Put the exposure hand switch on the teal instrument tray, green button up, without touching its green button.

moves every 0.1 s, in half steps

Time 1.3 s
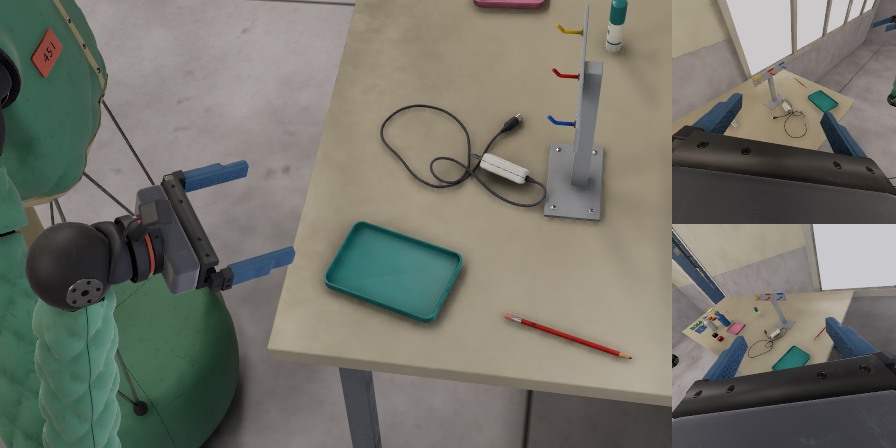C553 R460736436585525545543515411110e382841395 L478722595554533422416529455110e438804710

R498498501 L498498501
R504504509496508506500
R513516520492518517500
R519522529491526524500
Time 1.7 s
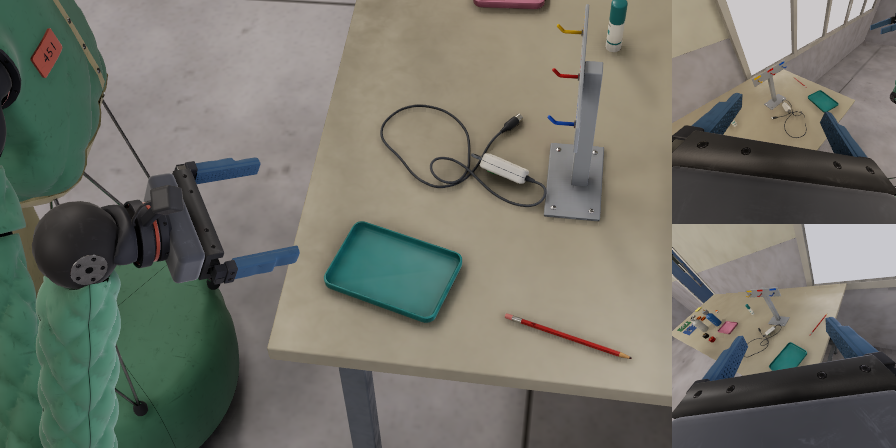C553 R463738438587534537534515407110e381838391 L478722594554533422416529455110e439804710

R522524532491528524500
R523526534489526524500 L497498503
R522528536490526526500
R522528536491528526500e519402453
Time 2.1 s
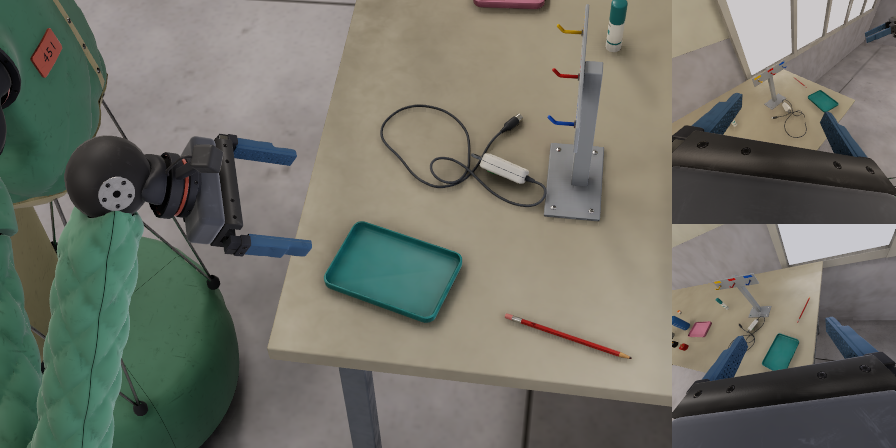C553 R469745445584552516511512401110e379820379 L478722595554533422416529455110e438804710

R524528540491528526500e526390454
R523526538492526523500e519376453
R519524533494522520500e531400471
R517524530495520519500
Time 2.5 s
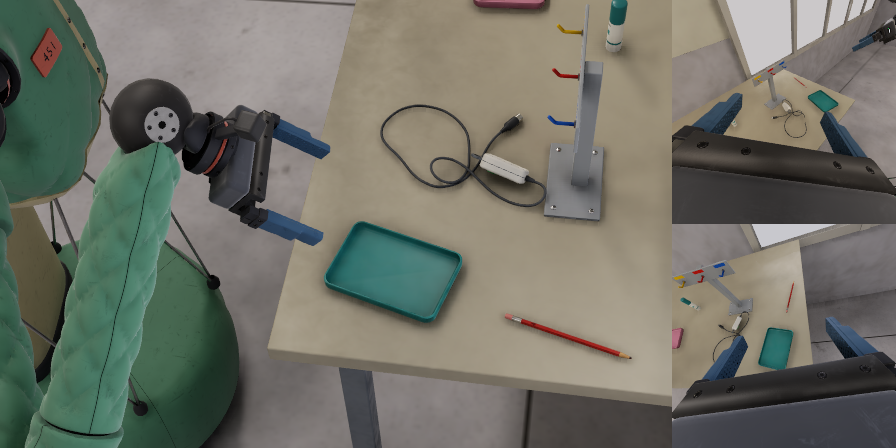C553 R474751453575566498491507401110e384797370 L478722595554533422416529455110e438804710

R522528536496522521500
R528532545495524524500
R528530549496522521500e602476539
R524526546497520519500e565438513
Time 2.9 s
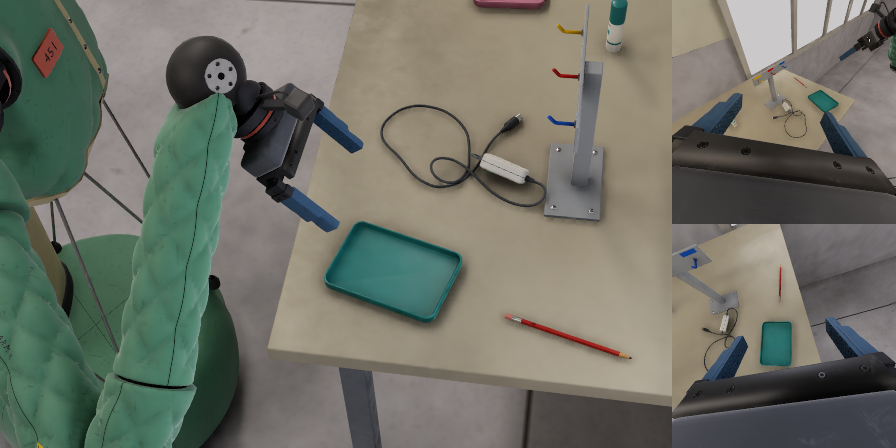C553 R480759461562577484473501404110e405792377 L479722595553534422416529455110e439804710

R519524540498518516500e542420501
R523528542501518517500e544420507
R530534550504520518500e552426514 L496498500
R537540556504520518500e562436528
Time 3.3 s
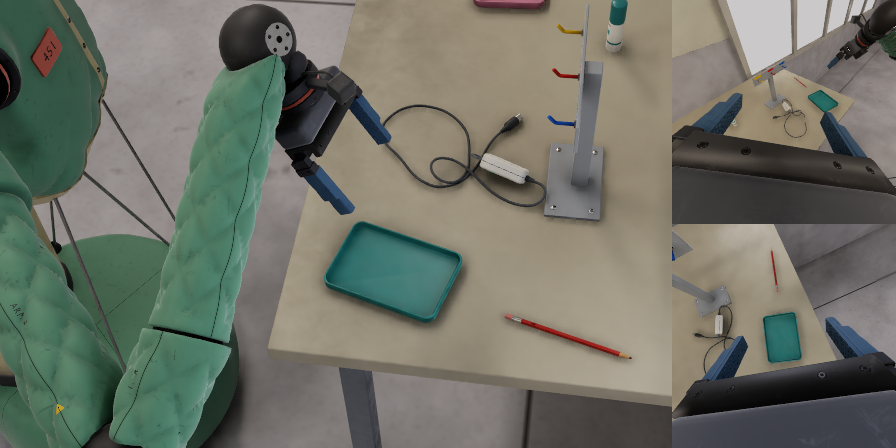C553 R487766471548584476459497409110e416774379 L478722595554533423416529454110e438804710

R543548564507520517500e570462540 L500498500
R548554575511520515460e576472550
R551554578514516511460e566466546
R554556579516514506460e553454538
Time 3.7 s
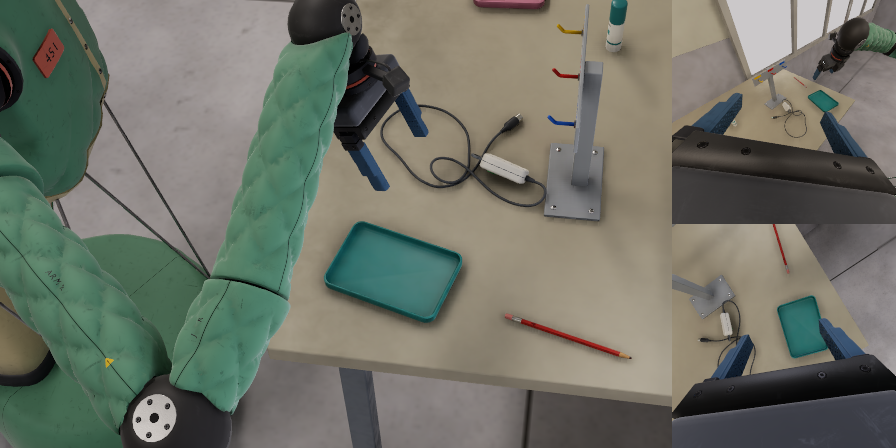C553 R498778487536590476447499416082e430765388 L479722595553533422416529455110e439804710

R557558576520512500460e542458532
R558558573524508496475e539498535
R562560571527504493500e533538531
R565566570531502486500e526560530
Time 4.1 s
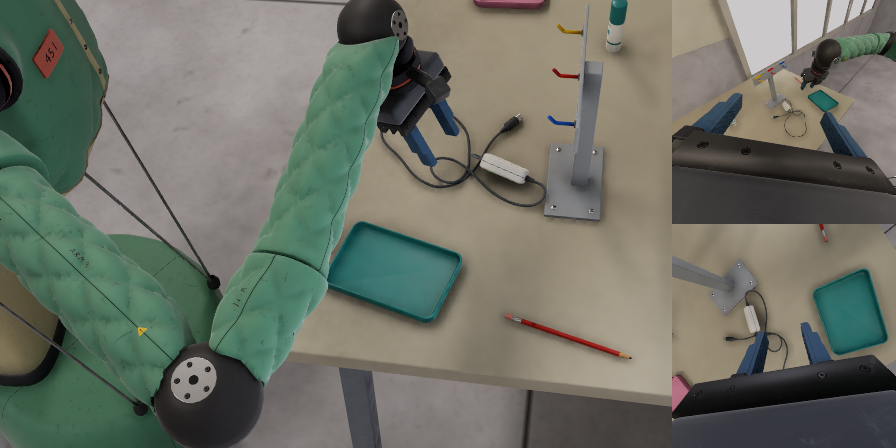C553 R512792503538592490442515420046e439763395 L478722595554533422416529454110e439804710

R564562562533500481500 L498494496
R560564552532498479500
R554556540532496478500e490586507 L497496497
R545546528528496479500e482580499
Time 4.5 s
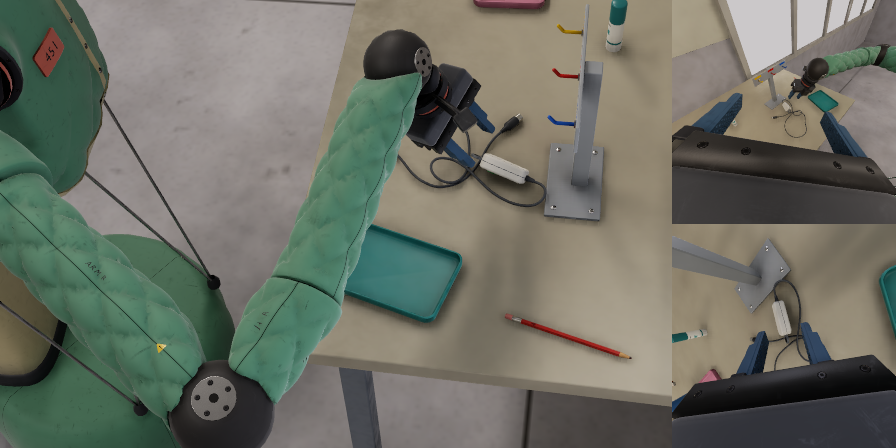C553 R525805514550586510446540426046e440777398 L478722595554533422416529455110e438804710

R525528513518496486500
R510506502508498492500
R499496498
hold
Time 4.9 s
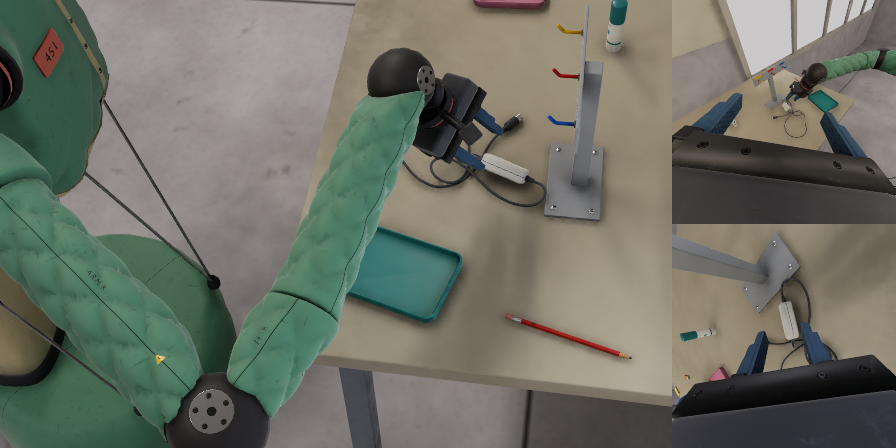C553 R527808515554583515449546428046e438782397 L478722595554533422416529455110e439804710

hold
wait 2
R497494497
hold
hold
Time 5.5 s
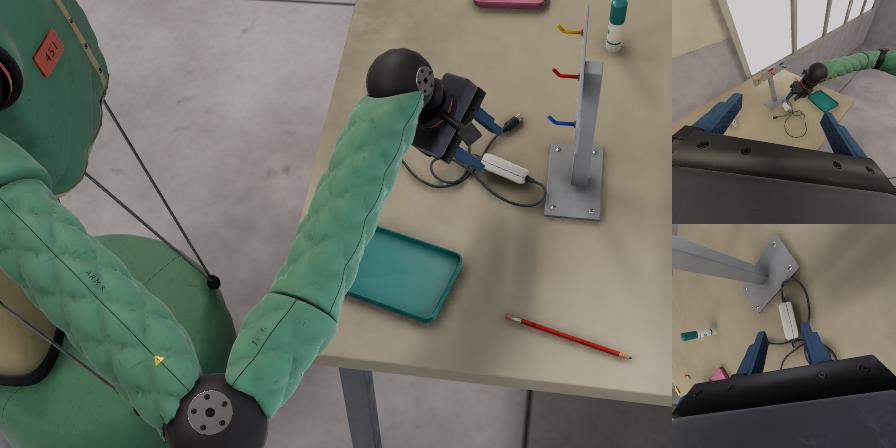C553 R527807514554583515449547428046e438782397 L478722595554533422416529455110e439804710

hold
R516522502
R533546505
R537556506502500499500
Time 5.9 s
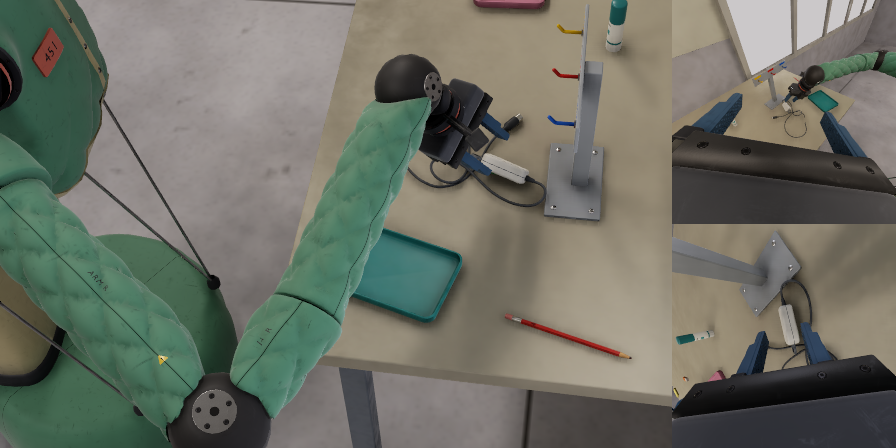C553 R531812515554583515449547428046e439785399 L478722595554533422416529455110e439804710

R533548505
R526534504
R516522502
R507512501
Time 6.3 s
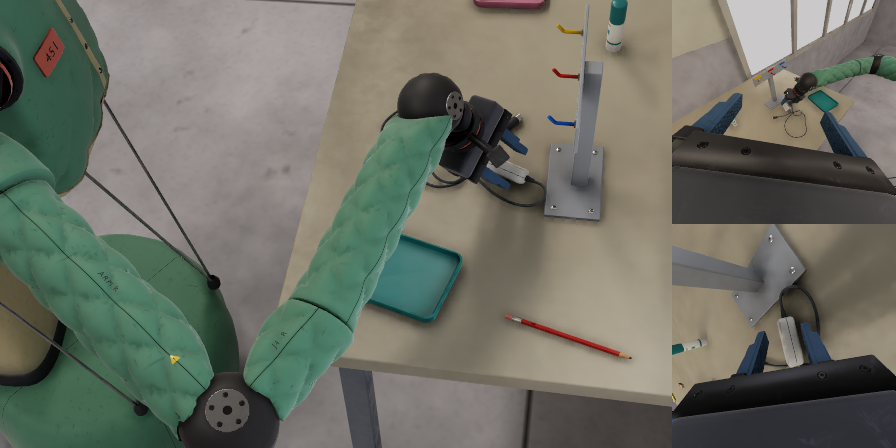C553 R537821516554583516449547428046e440790401 L478722595554533422416529455110e439804710

hold
hold
R499496498500500500460
R499496498500500500460
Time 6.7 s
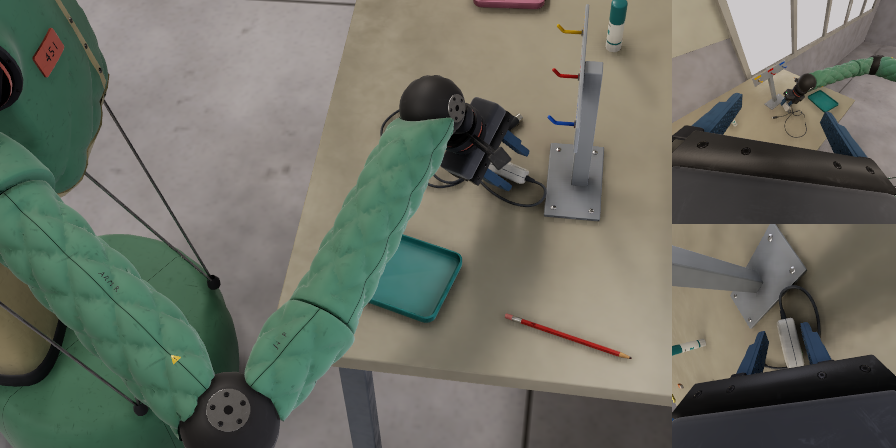C553 R537822516554582516449547428040e440790402 L478722595554533422416529455110e439804710

R497496499500500500460
hold
R497494499
R497480497e505490502
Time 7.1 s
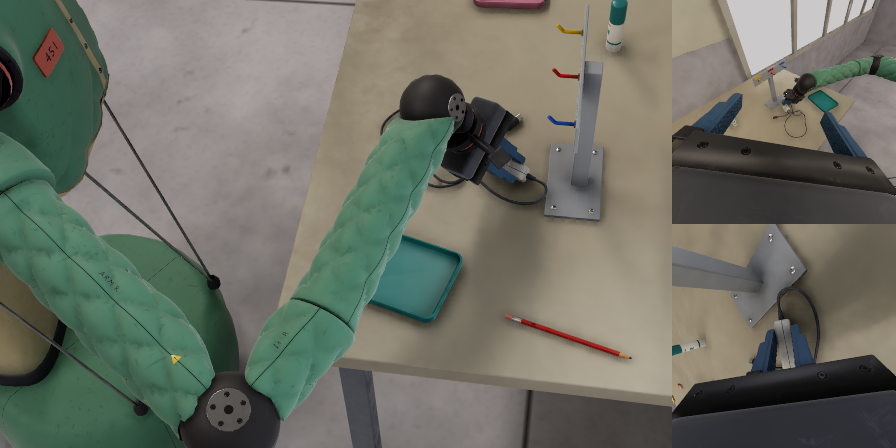C553 R537822516554583515449547428021e440790402 L478722595554533422416529455110e439804710

R496462495e506480499
R492452491
R486452489
R490468491
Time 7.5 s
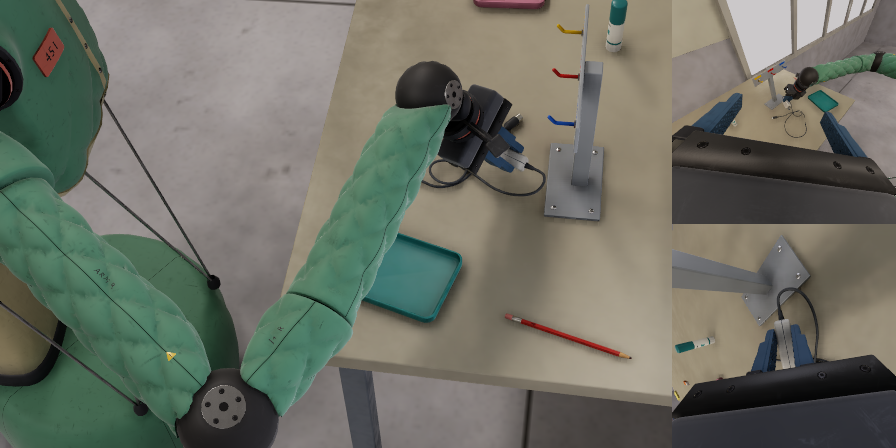C553 R536813515554582516449547428021e440785400 L478722595554533422416529455110e439804710

R496488495
hold
hold
R485494487487492501500
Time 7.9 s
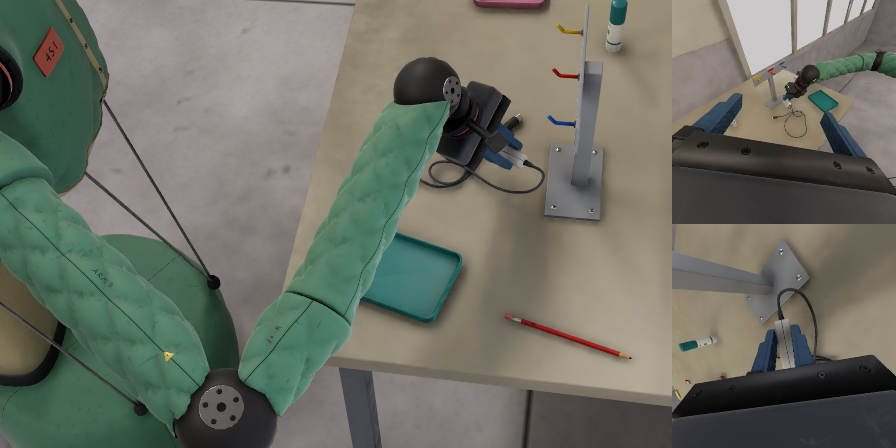C553 R536812514554583516449547428021e440785400 L478722595554533422416529455110e438804710

R471488473473484503500
R468486466468482503500
R468488466469482505500
R467490469467482505500
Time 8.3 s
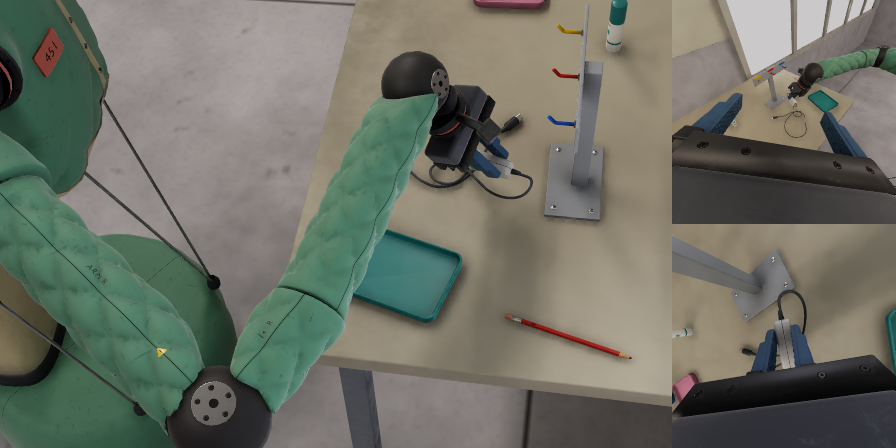C553 R530810508551586504458529414021e439778397 L478722595554533422416529455110e439804710

R469488468467482505500
R469490468467482504500e503468497
R466490467468482503500e501468497
R466492467469482505500
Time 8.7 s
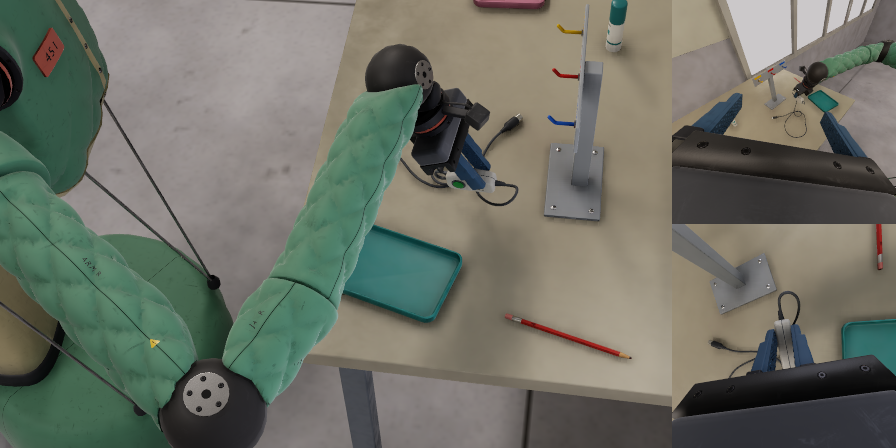C553 R523808501549587490470506405021e438771395 L478722595554533422416529455110e439804710

R467494469467482505500
R467494469467484505500
R465494469468484503500
R467494469468482503500
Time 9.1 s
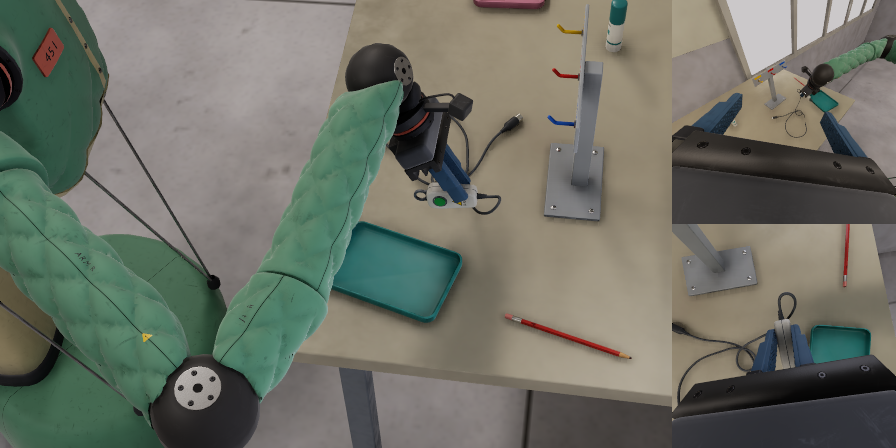C553 R516808495548584476483482403021e437766394 L478722595554533422416529455110e438804710

R467498469469482505500
R467498469467482505500
R465500469467482505500
R465502469468482503500e493484494
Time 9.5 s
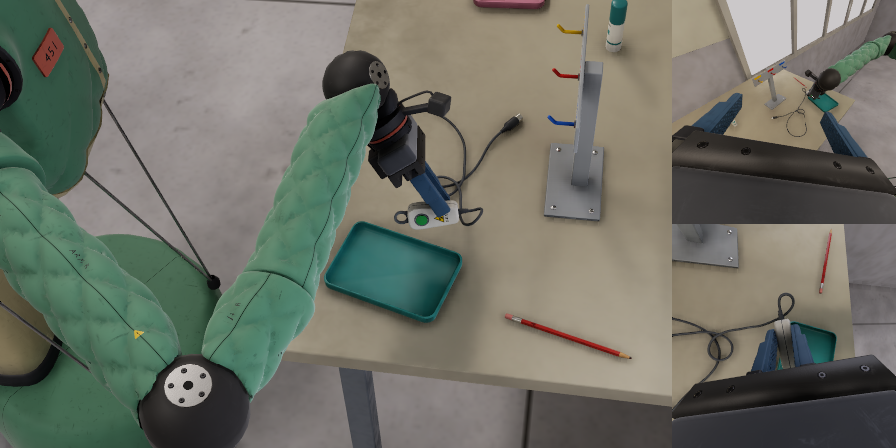C553 R509808488549579463498459409021e435762392 L478722595554533422416529455110e438804710

R464504468468482503500e492482492 Le500508496
R464504468468482503500
R467510469469484505500
R468512470467484505500e500476500
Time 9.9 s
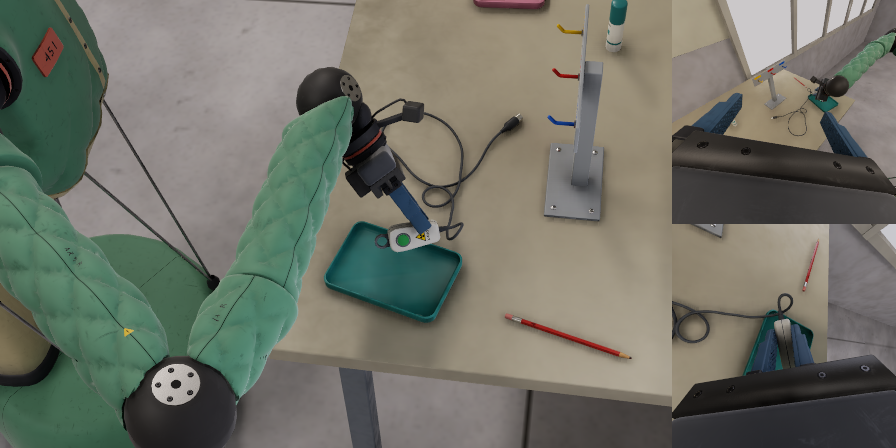C553 R502810482553570453511439422021e433759389 L478722595554533422416529455110e439804710

R469524474469484505500e503462501
R476532480473484503500e508462509
R483540486477488503500e515470515 Le499506498
R491540493488492503500e515492515
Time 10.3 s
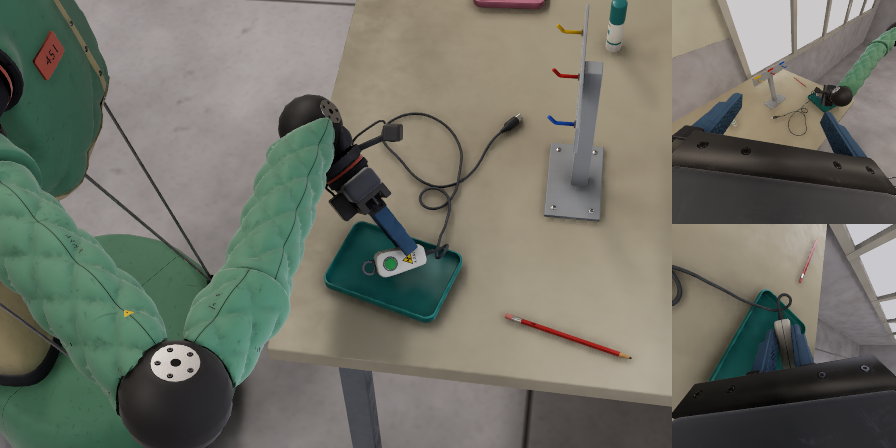C553 R497817477557561445520425438021e434751390 L478722595553534422416529455110e439804710

R495530498496498502500e514502511
R495522498e507512506
Le502508495
Re503504503
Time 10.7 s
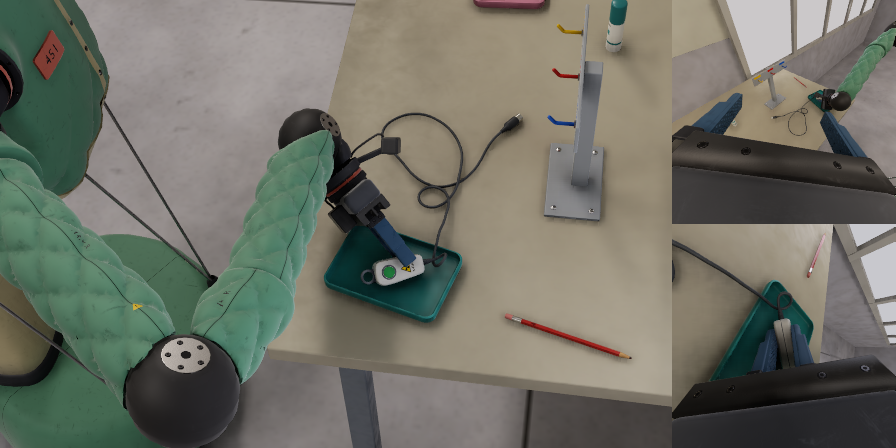C553 R496822477557560444522424439021e435751391 L478722595553534422416529455110e439804710

hold
hold
hold
hold
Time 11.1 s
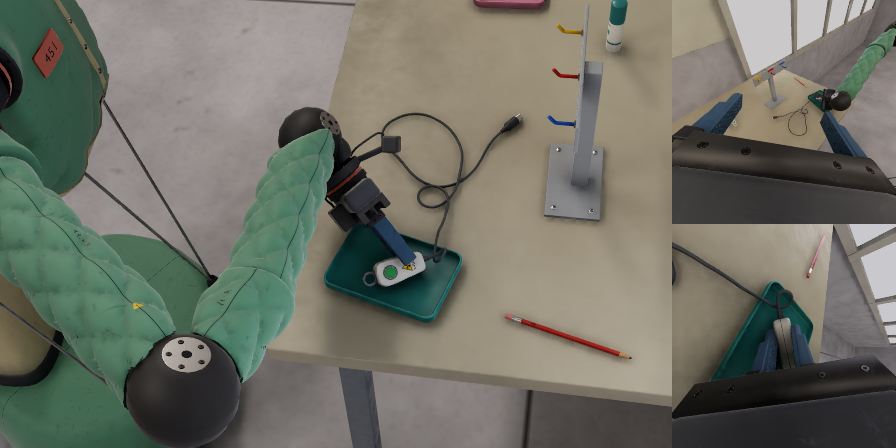C553 R496822477557561445522424439021e435751391 L478722595554533422416529455110e439804710

R497498499500500500510
R497498499500500500506
hold
hold
hold
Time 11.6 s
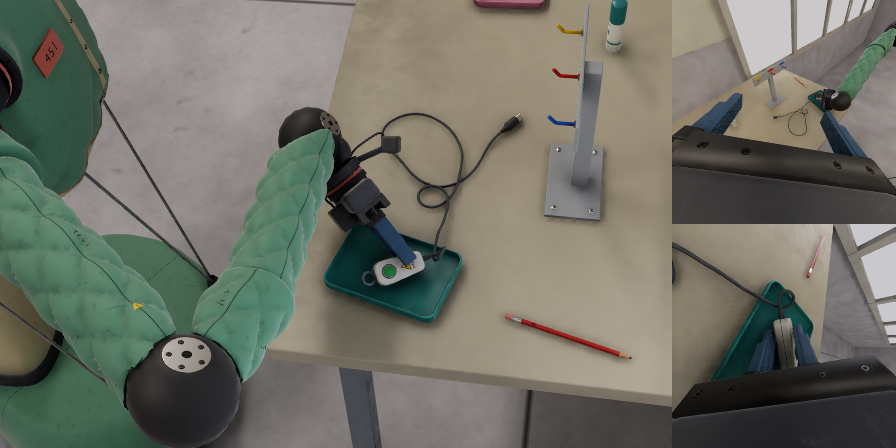C553 R496822477557561445522424439027e435751391 L478722595554533422416529455110e439804710

R496496506
R494494516e521484517
R490492522e526476526
R489488524e526474524
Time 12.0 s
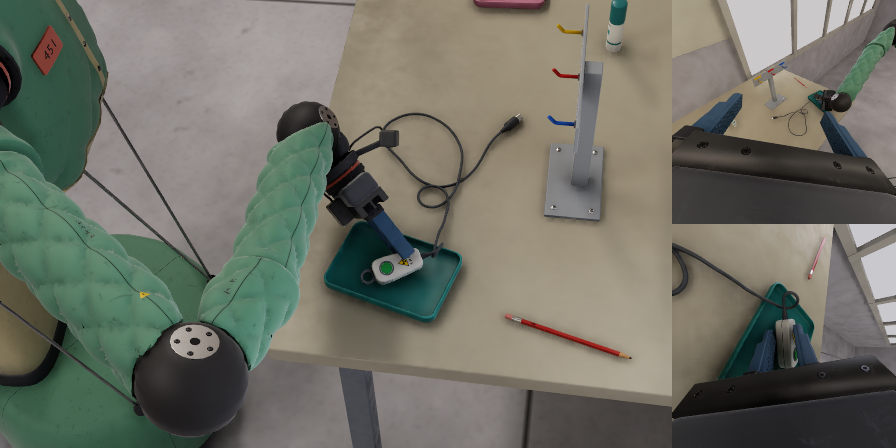C553 R495821480557560445522424439027e438748394 L478721595554533422416529455110e438804710

R483480525508500508500e509486511
R478456529515500515527e497482497
R467448525520500522500e484480487
R461442521523500523500e477474482
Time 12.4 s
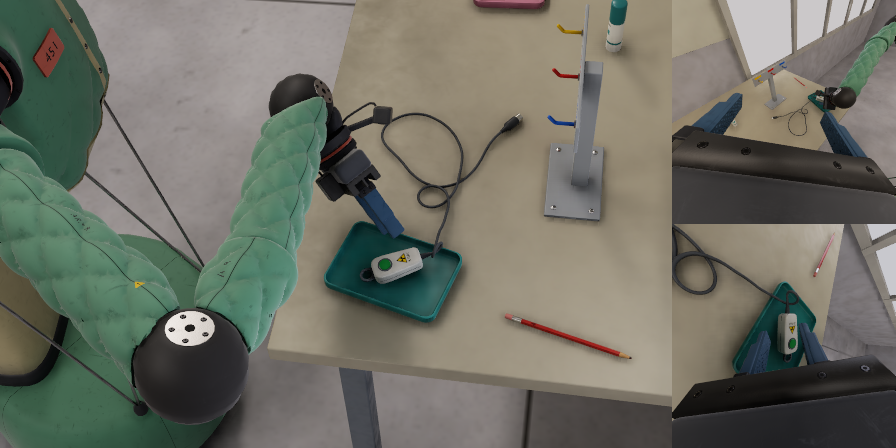C553 R491814486551571451529432432052e437743394 L478722595554533422416529455110e439804710

R460442518524500525500
R461438515524500525500
R461444510521500524500
R465452509520500520500
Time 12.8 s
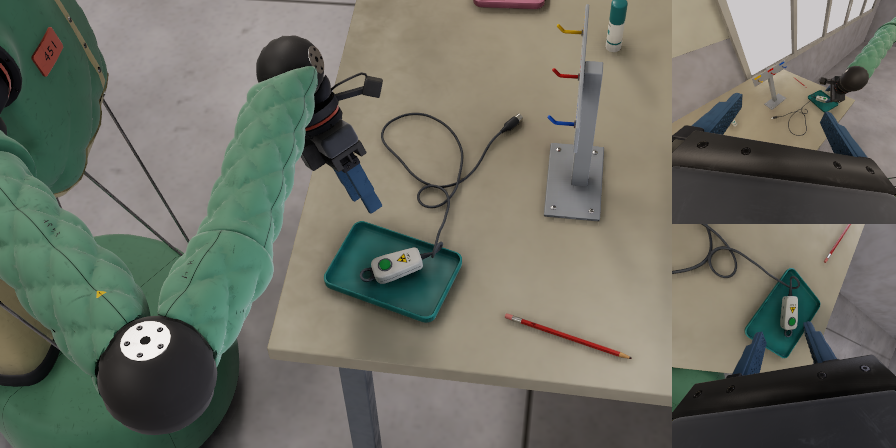C553 R482801490537586464539451422054e430739389 L478722595554533422416529455110e438804710

R477470503
R491488500504500505500
R498498501
hold
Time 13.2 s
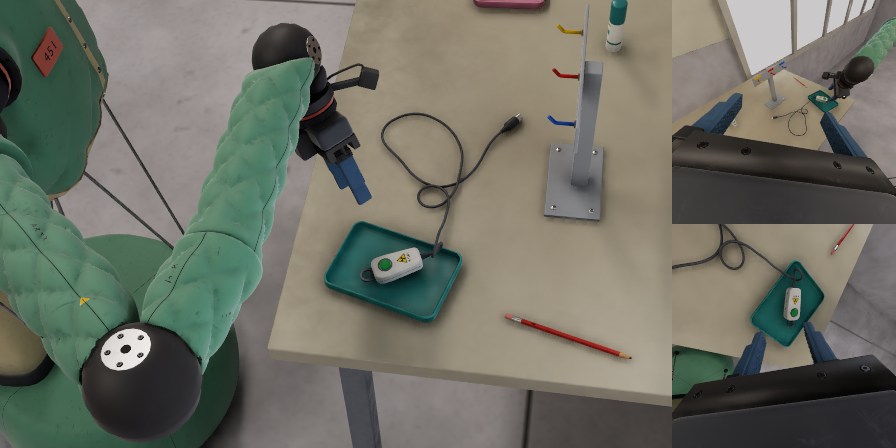C553 R480798490533589469542457420054e428738387 L478722595554533422416529455110e438804710

hold
hold
hold
hold
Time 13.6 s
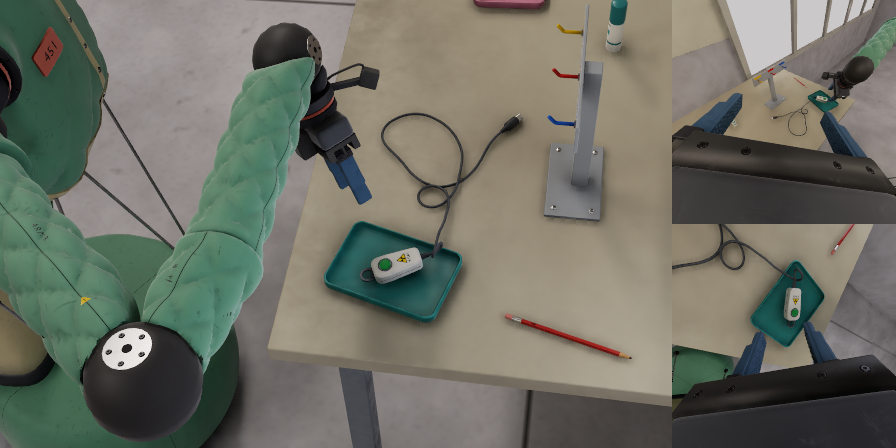C553 R480798490533589469542457420054e428738387 L478722595553533422416529455110e439804710

hold
hold
hold
hold
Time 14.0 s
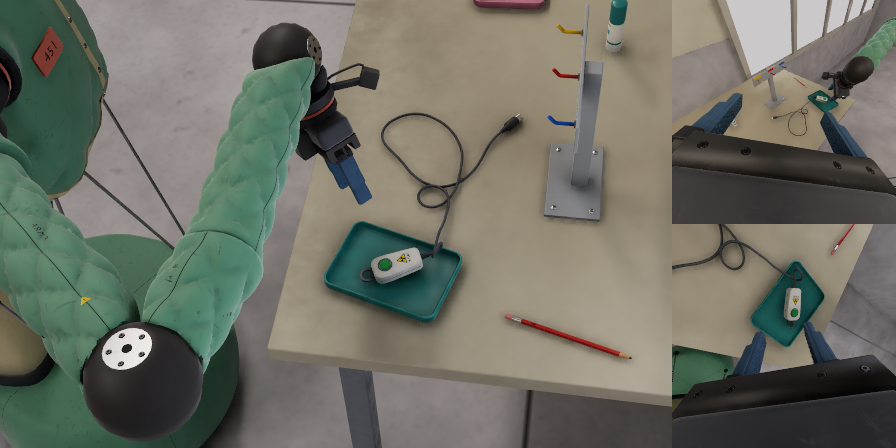C553 R480798490533589469542457420054e428738387 L478722595554533422416529455110e438804710

done
